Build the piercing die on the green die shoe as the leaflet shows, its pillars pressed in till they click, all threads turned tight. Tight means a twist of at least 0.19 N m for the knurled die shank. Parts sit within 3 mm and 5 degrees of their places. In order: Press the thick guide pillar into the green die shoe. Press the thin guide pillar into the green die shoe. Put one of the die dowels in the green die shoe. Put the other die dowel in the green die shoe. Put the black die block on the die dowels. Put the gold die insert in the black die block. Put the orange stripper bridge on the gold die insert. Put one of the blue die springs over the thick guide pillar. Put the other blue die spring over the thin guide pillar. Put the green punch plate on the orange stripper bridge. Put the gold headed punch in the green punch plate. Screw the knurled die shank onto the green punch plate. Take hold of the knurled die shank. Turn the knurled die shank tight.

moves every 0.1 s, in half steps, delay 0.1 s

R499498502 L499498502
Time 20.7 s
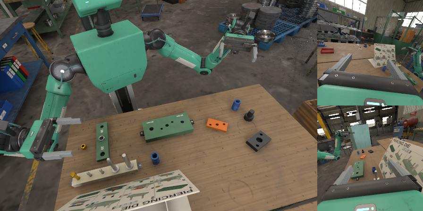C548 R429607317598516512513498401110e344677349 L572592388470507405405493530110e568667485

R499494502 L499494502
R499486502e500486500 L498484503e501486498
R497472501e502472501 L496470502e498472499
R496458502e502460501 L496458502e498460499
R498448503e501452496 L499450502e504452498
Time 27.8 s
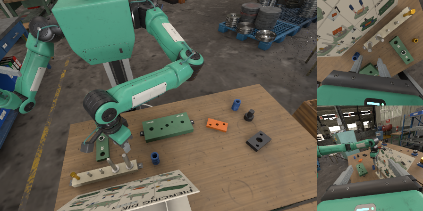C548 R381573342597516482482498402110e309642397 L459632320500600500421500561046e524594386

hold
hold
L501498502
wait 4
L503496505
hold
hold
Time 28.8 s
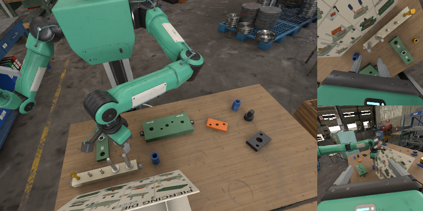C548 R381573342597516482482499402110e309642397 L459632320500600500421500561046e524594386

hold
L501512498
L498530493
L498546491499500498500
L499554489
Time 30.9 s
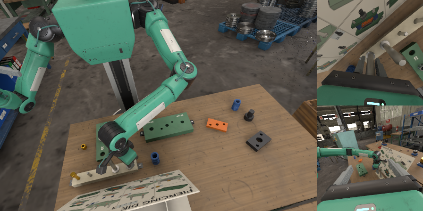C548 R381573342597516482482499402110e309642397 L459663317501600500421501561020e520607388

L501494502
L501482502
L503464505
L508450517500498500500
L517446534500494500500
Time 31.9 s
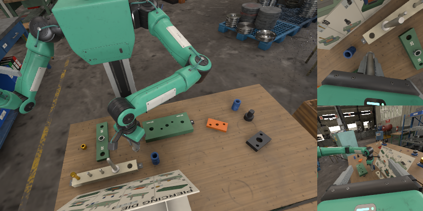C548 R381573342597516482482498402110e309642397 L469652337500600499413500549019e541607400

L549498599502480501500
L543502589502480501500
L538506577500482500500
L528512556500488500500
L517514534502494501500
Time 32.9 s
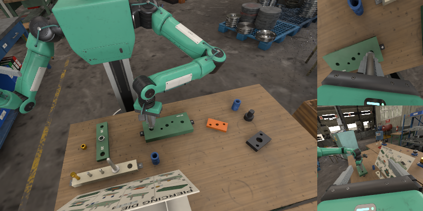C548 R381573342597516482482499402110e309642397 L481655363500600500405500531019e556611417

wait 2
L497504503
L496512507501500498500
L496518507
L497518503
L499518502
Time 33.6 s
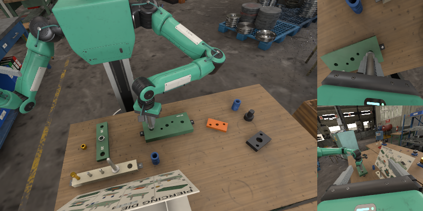C548 R381573342597516482482499402110e309642397 L481658363501600500405500531019e556613417

L501520502
L501524502
L499524502
L499524502
L501530502
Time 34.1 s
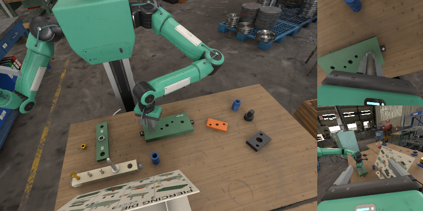C548 R381572342597516482482498402110e309642398 L480662363501600500405501531019e555614418

L501530502
hold
L501520502
L501512502
L501502502
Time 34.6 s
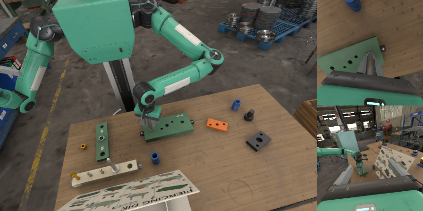C548 R381573342597516482482498402110e309642397 L480663363500600500405500531019e555614418

L501496502
L501494502
hold
hold
hold
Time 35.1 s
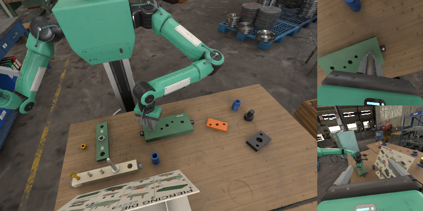C548 R381573342597516482482498402110e309642397 L480663363500600500405500531019e555614418

L501496502500500500522
hold
hold
hold
L499496502
L499484502
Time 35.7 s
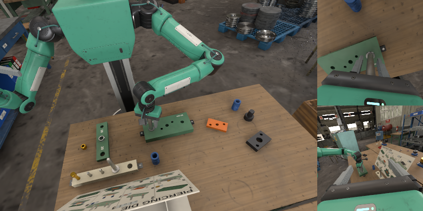C548 R381573342597516482482499402110e309642397 L481662363500600500405500531041e556614418

L499468502
L499448502
L501430502
L501420502e504456480
L499418498e505438474
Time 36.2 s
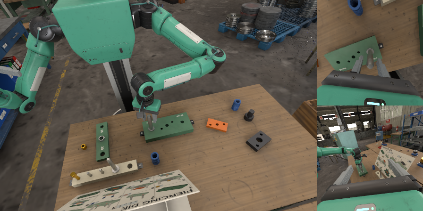C548 R381573342597516482482499402110e309642397 L480648363500600500405500531041e556607415

L482430476e485446458
L462450452e464450442
L446472433e445456430
L441484421e434470432
L440492419
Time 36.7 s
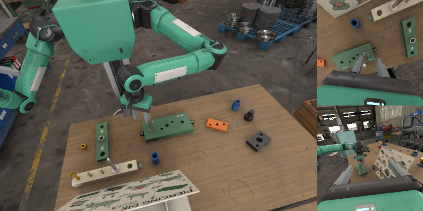C548 R381573342597516482482499402110e309642398 L470636349501600500405500531041e547595401

L439494421
L439494420
L439494420
L441496423
L444498426498498501500
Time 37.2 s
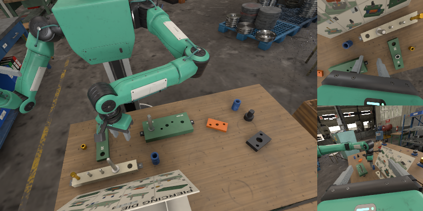C548 R381573342597516482482499402110e309642398 L454635328501600501405500531041e525592386

L451502432
L460508443
L473512463
L486512482
L496508493
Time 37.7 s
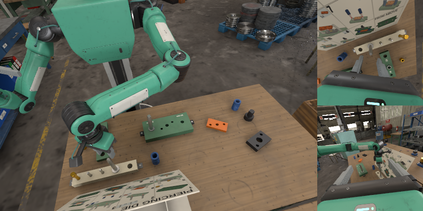C548 R381573342597516482482499402110e309642398 L444637315500600500405500530041e510590381

L499504498
hold
hold
hold
hold
L501514502
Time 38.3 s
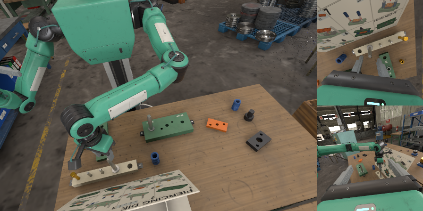C548 R381573342597516482482499402110e309642398 L444638314500600500405500530041e510591380

L501532502
L501546502
L502552501498500499500
L501554502
L503554503
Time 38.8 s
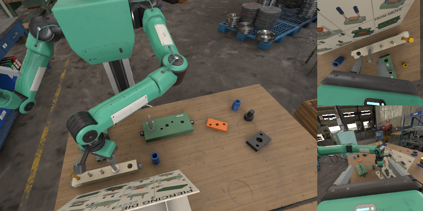C548 R381573342597516482482499402110e309642398 L444649314500600499405501530041e509596381

L503552503
L501552502
L501542502
L501532502
L501516502
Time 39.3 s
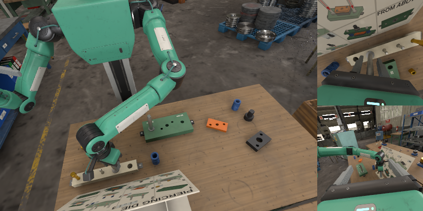C548 R381573342597516482482499402110e309642398 L444662314500600499405501530041e508602383

L501504502
hold
hold
L501496502500498500460
L501496502500498500460
L501498502500500500467
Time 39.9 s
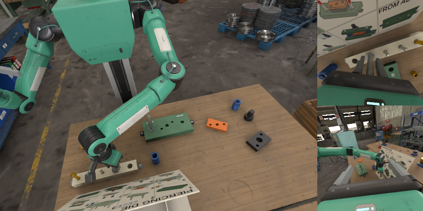C548 R381573342597516482482499402110e309642398 L444663314501600499404501529015e507603383

hold
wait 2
L501490502
L501474502
L509458507
L518448516500498500500
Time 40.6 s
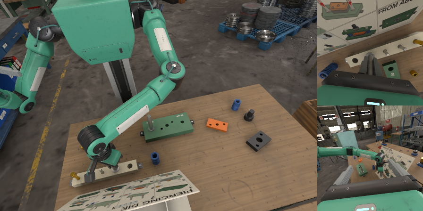C548 R381573341597516482482499402110e309642398 L444660314501600499405501530015e509601382

L539452532500494500500
L564468551500492500500
L583484565500490500500
L590492571502488501500
L590494571502488501500
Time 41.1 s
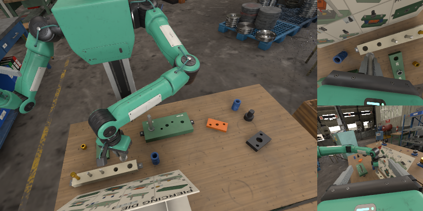C548 R381573342597516482482499402110e309642398 L458652325501600499403501524015e530599390

L588496571502488501500
L588498571502488501500
L590498571502488501500
L590496571500488500500
L588496571500488500500
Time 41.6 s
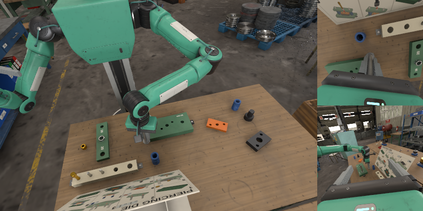C548 R381573342597516482482499402110e309642398 L482652343500600499401500513015e553600408

L588496571502488501500
L589496569502488501500
L587498568502488501500
L583498567500488500500
L578500562501490498500
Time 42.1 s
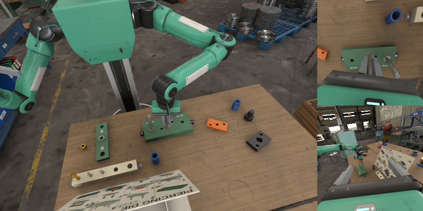C548 R381573342597516482482499402110e309642398 L505652361500600500400500502015e571597431

L570504555501492498500
L553510542502492501500
L534514528
L517512515500498500500
L505504505
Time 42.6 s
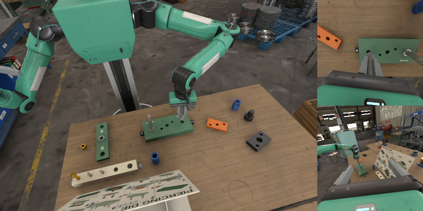C548 R382573342597516482482498402110e309642398 L519655372500600500400500495015e577595445

hold
hold
hold
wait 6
L498506499498500499500
L499514498
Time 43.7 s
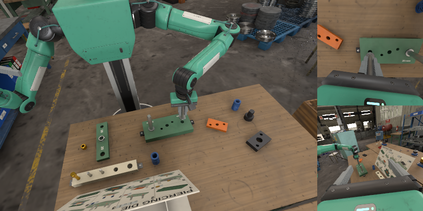C548 R382573342597516482482498402110e309642398 L519655372500600499400500495015e577595445

L501518498499500498500
L500518500
L499520502498500499500
L499522502
L499524502
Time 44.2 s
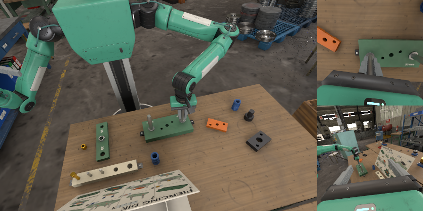C548 R382573342597516482482498402110e309642398 L520661371501600499400501495015e576598445

L499524502
L499522502
L499528502
L499530502
hold
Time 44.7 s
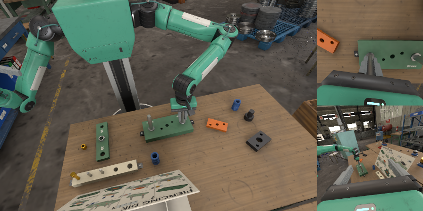C548 R381573342597516482482498402110e309642398 L520663371501600498400500495015e576598445

L499520504
L499510504
L499502504
L499494504
hold
L498492501
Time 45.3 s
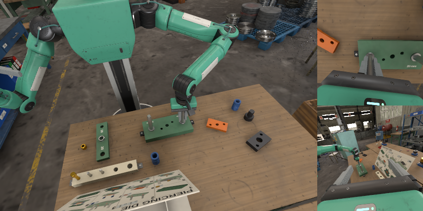C548 R382573341597516482482499402110e309642398 L520663371500600498400500495015e576599446

hold
hold
L499496502500500500500
hold
hold
hold
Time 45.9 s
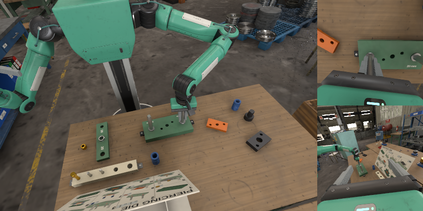C548 R382572342597516482482498402110e309642398 L520663371500600498400500495015e576598446

L499498502500500500521
hold
hold
hold
L499498502
L499484504
